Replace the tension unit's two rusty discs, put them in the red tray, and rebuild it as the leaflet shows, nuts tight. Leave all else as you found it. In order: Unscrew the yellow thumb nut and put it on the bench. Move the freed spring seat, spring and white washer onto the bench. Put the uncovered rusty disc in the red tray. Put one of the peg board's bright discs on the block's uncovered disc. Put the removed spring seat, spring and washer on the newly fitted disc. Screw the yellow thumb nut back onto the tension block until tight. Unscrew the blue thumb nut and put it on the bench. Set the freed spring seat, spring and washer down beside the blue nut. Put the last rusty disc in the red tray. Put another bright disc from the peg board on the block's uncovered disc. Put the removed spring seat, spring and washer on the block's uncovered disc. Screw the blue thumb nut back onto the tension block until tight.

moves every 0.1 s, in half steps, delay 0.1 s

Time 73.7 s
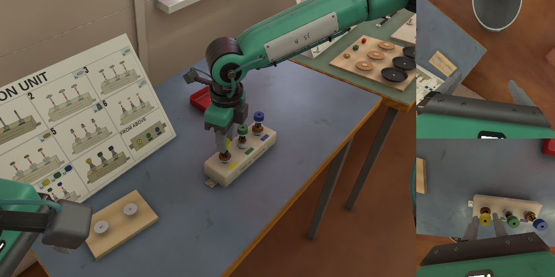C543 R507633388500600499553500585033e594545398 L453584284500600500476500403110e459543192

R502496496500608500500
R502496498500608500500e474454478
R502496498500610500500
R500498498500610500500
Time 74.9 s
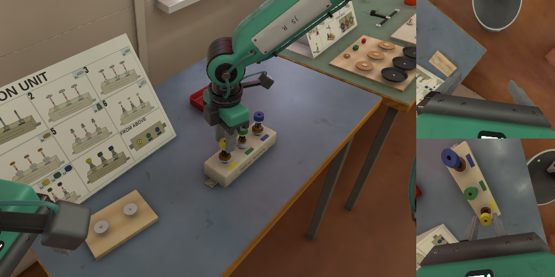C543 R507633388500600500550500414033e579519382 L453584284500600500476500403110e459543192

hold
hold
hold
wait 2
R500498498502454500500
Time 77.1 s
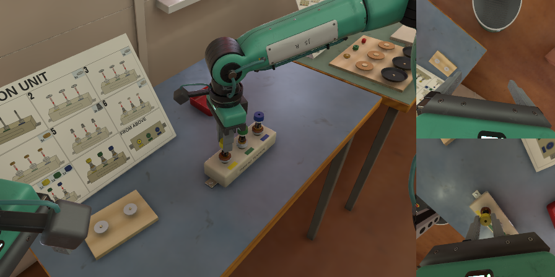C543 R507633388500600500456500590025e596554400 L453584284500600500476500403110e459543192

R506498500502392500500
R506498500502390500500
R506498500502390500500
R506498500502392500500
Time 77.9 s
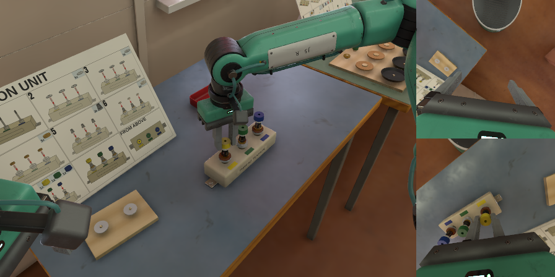C543 R507633388500600500421500438025e598567403 L453584284500600500476500403110e459543192

R504498500502400500510
R504498500500438500508
R504498498500486500500
R504496496500542500500
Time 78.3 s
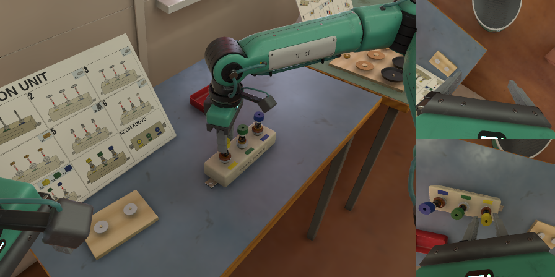C543 R507633388500600500468500405033e598569404 L453584284500600500476500403110e459543192

R502496496500588500500
R502498498500606500500
R502498498500610500500
R504498498500610502500
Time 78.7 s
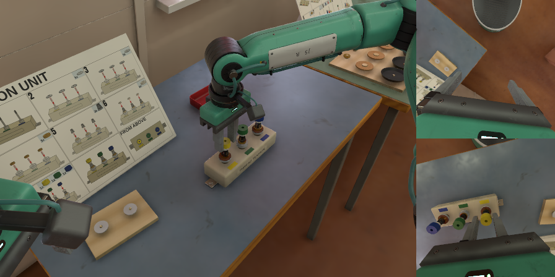C543 R507633388500600500424500435033e598566403 L453584284500600500476500403110e459543192

R504496498500610502500
R502496498500608500500e492466493
R502498496500608500500
R502498496500610500500
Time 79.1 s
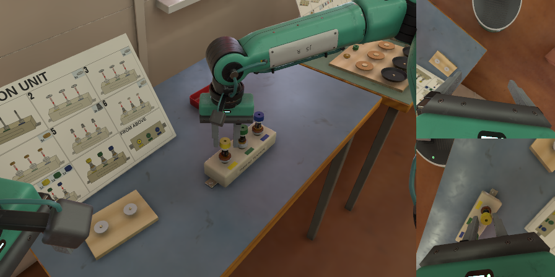C543 R507633388500600500401500514033e598561402 L453584284500600500476500403110e459543192

R502496498500610500500
R502496500500608500500
R502498498500608500500
R502498496500608500500
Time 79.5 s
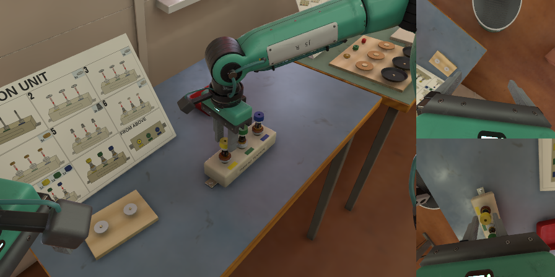C543 R507633388501600500453500588033e596553400 L453584284500600500476500403110e459543192

R500496498500608502500
R502496498500610502500
R502498498500608500500
R500498496500608500500
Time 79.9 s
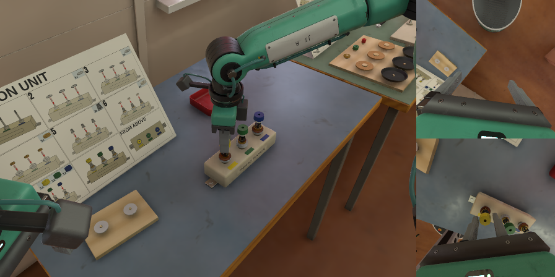C543 R507633388500600500534500594033e594546398 L453584284500600500476500403110e459543192

R500496496500610500500
R502496498500610500500
R502498498500608500500
R502498498500608500500e474454478
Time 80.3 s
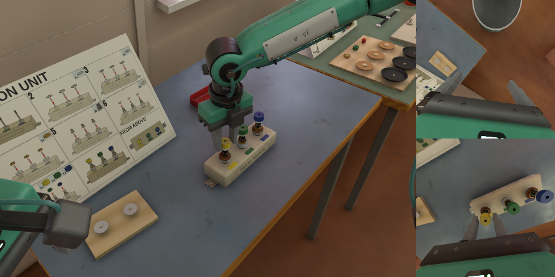C543 R507633388500600500593500538033e591537394 L453584284500600500476500403110e459543192

R502498498500608500500
R502496498500610500500
R502496496500608500500
R502498496500608500500
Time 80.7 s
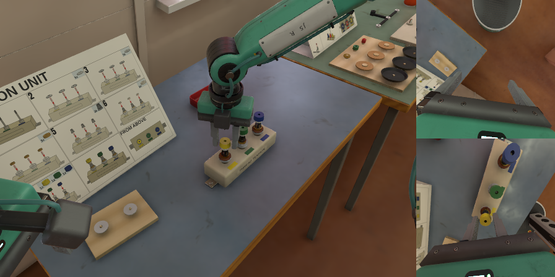C543 R507633388500600500590500457033e585527388 L453584284500600500476500403110e459543192

R500498498500602500500
R500496498500562500500
R502496498500520502500
hold
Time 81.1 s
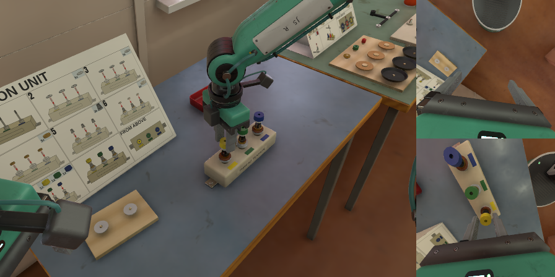C543 R507633388500600500551500414033e580520383 L453584284500600500476500403110e459543192

R502498498500500500481
hold
hold
hold
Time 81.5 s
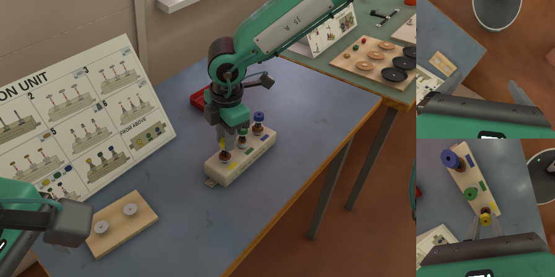C543 R507633388500600500550500413024e580520383 L453584284500600500476500403110e459543192

hold
hold
R500498498500452500500
R502496498500406500500
R502496498500392500500
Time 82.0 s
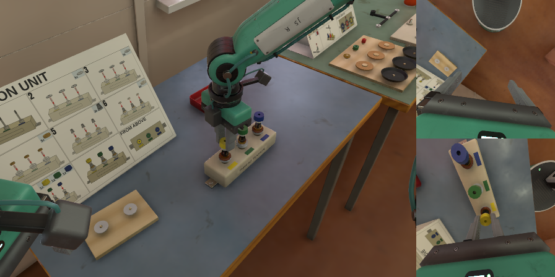C543 R507633388500600500577499436024e584525387 L453584284500600500476500403110e459543192

R502496496500392500500
R502496496500390502500
R502496496500390502500
R502496496502390500500
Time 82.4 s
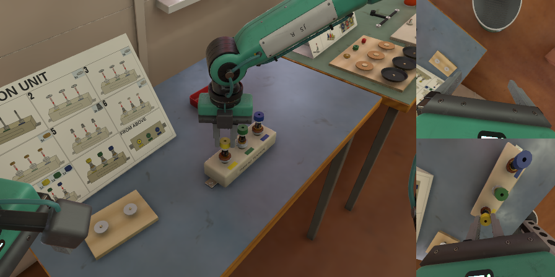C543 R507633388500600499600500504024e589533392 L453584284500600500476500403110e459543192

R504496496502392500500
R504498496500392500500
R504498496500392500500
R504498498500390500500
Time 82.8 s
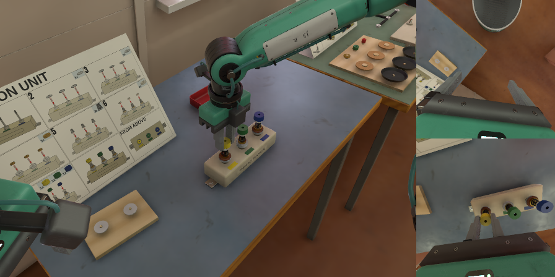C543 R507633388500600500564500577024e593542396 L453584284500600500476500403110e459543192

R504498498500390500500
R506498498500390500500
R506498498500392500500
R506498498500392498500
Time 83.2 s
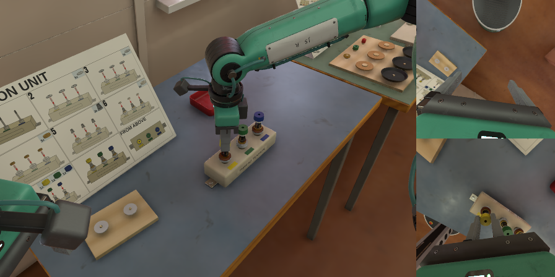C543 R507633388500600500486500599024e596551400 L453584284500600500476500403110e459543192

R506498498502390498500
R506498498502390500500
R506498500500392500500
R506498500502390500500
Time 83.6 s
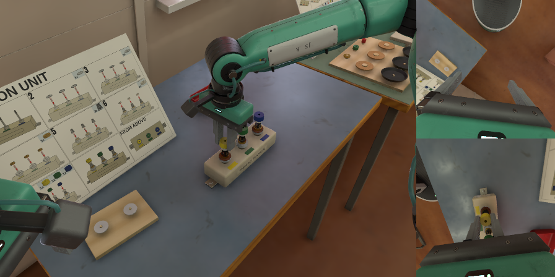C543 R507633388500600500417500556024e597558402 L453584284500600500476500403110e459543192

R506498500502392500500
R506498500502392500500
R506498500502390500500
R506498500502390500500
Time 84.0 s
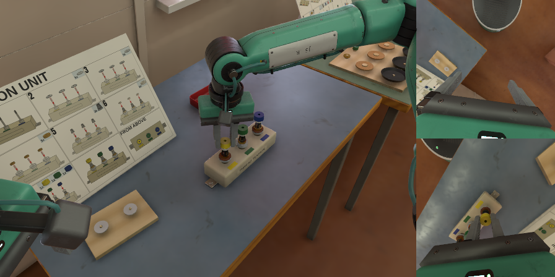C543 R507633388500600499403500476024e598564403 L453584284500600500476500403110e459543192

R504498500502392500500
R504498500502392500500
R504498500502398500510
R504498500502436500509
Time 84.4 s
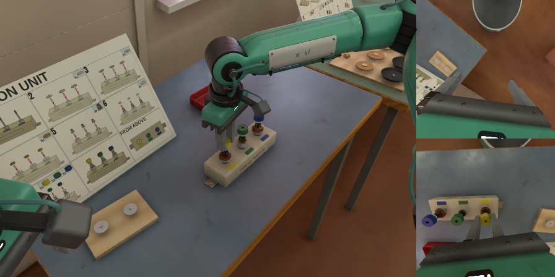C543 R507633388500600499452500412024e598568404 L453584284500600500476500403110e459543192

R504498498
hold
R504498496500508500500
R504498498500544500500
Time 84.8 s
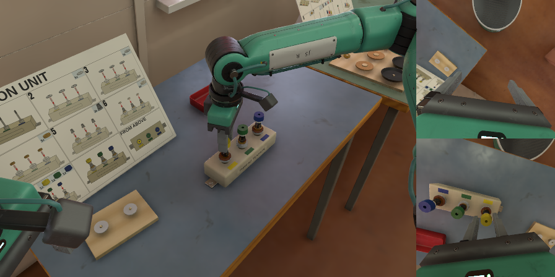C543 R507633388500600500467500406033e599569404 L453584284500600500476500403110e459543192

R502496498500584500500
R502496498500602500500
R502498498500604500500
R502498498500604500500
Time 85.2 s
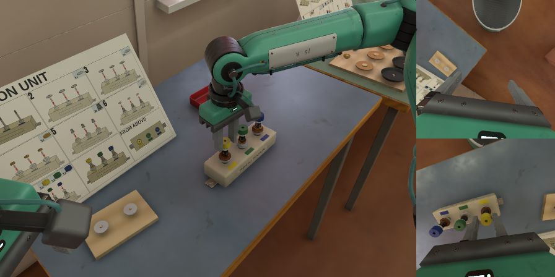C543 R507633388500600500419500442033e598567403 L453584284500600500476500403110e459543192

R504498498500606500500
R504496498500606502500
R502496498500604502500
R502498498500604500500
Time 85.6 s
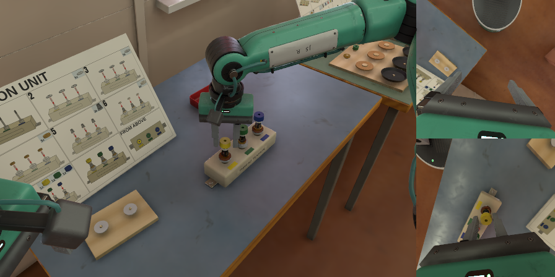C543 R507633388500600500402500518033e598563403 L453584284500600500476500403110e459543192

R502498496500604500500
R502496496500604500500e491464491
R502496498500604500500
R502498498500606500500
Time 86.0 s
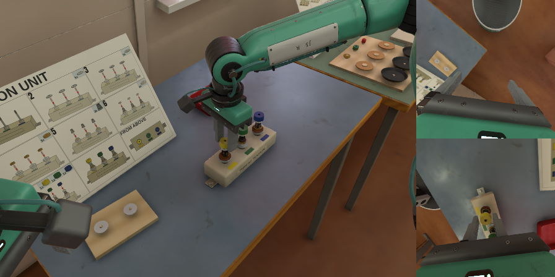C543 R507633388500600500453500588033e596554401 L453584284500600500476500403110e459543192

R502498498500606500500
R502496498500604500500
R502496496500604500500
R502498498500604500500
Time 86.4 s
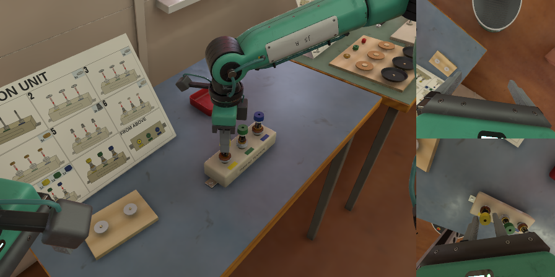C543 R507633388501600500521500598033e595549399 L453584284500600500476500403110e459543192

R500498498500604500500
R500496498500604500500
R502496498500606500500
R502498498502604500500
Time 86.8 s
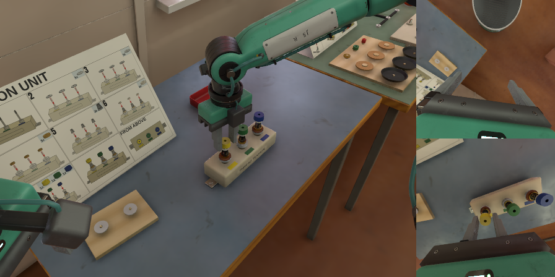C543 R507633388500600499585500552033e592542396 L453584284500600500476500403110e459543192

R502498496502604500500
R502498496500604502500
R500496498500604502500
R500496498500604500500
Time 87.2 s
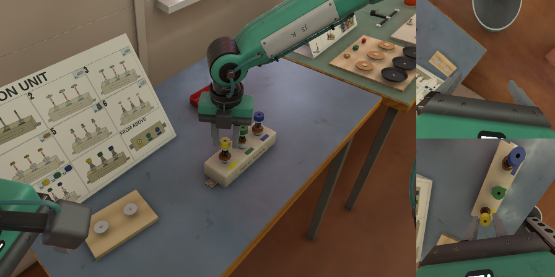C543 R507633388500600500597500475033e589533392 L453584284500600500476500403110e459543192

R502498498500604500500
R502498496500604500500
R500496496500598500500
R500496498500560502500
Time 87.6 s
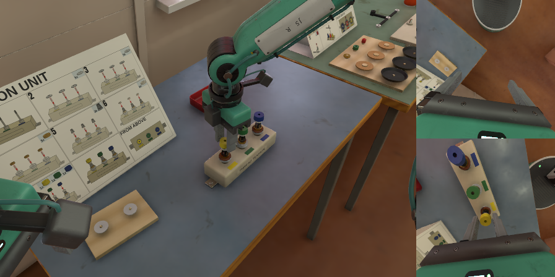C543 R507633388500600500542500409033e580520383 L453584284500600500476500403110e459543192

R502498498500520502500
hold
R502496498500500500482
hold
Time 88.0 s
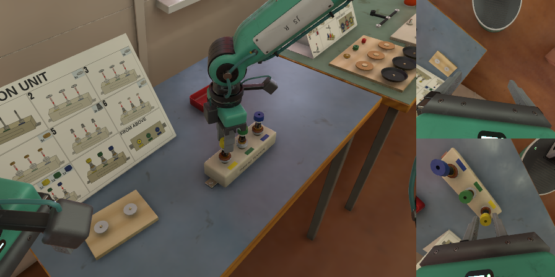C543 R507633388500600500533500406029e580519382 L453584284500600500476500403110e459543192

hold
R500498498500498500500
hold
hold
